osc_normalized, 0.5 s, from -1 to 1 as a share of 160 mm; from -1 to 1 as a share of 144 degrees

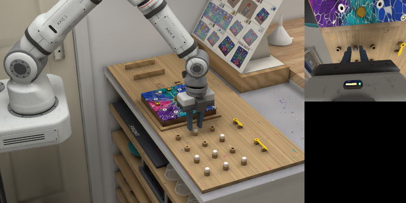R 561 -180 49, -1 1 -100, 99 16 -1, 25. Base. Camera 115 -1494 952, 20 84 -51, 97 -24 -2

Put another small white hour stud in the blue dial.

[0.003, -0.018, -0.028, 0.000, 0.000, 0.000, 0.55, 0.000, 0.000, 0.000]
